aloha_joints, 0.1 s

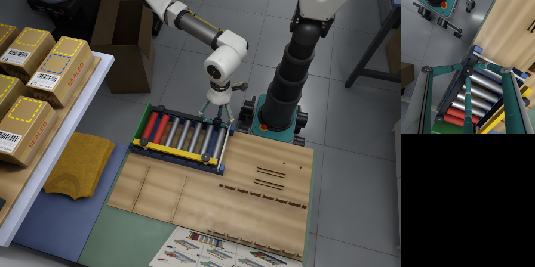R joints 47 64 -73 134 61 -87 69, 397 -249 864, 0 0 -100, 100 -2 0, 35, tips 0 -24 200, 21 12 200, -21 12 200. Torso joints 430. Base. Camera 952 -140 1765, -47 -15 -87, -27 96 -2
[0.825, 1.121, -1.267, 2.335, 1.070, -1.511, 1.204, 0.20, 0.000, -0.024, 0.200, 0.021, 0.012, 0.200, -0.021, 0.012, 0.200, 0.430, 0.000, 0.000, 0.000]

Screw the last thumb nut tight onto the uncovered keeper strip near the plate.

[0.880, 1.135, -1.328, 2.336, 1.085, -1.482, 0.557, 0.21, 0.000, -0.025, 0.200, 0.021, 0.012, 0.200, -0.021, 0.012, 0.199, 0.430, 0.000, 0.000, 0.000]
